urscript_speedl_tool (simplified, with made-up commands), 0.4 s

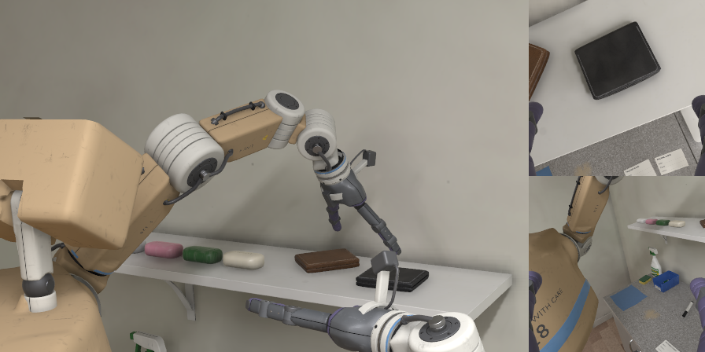R 34 354 985, -52 7 85, 83 28 48, 126, tips 0 -74 146, 0 74 147. L 154 416 1525, 34 85 39, 61 11 -79, 126, tips 0 75 146, 0 -74 147. Camera 525, -1 19 98, 100 6 0

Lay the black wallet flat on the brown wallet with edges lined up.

right: speedl(in_tool([0.000, -0.001, -0.001, 0.00, 0.00, 0.00]), a=5)
right: rq_move(0)
right: set_thumb([0.000, 0.000, 0.000])
right: set_index([0.000, 0.000, 0.000])
left: speedl(in_tool([0.073, 0.014, 0.106, 0.05, 0.47, -0.36]), a=5)
left: rq_move(0)
left: set_thumb([0.000, 0.000, 0.000])
left: set_index([0.000, 0.000, 0.000])
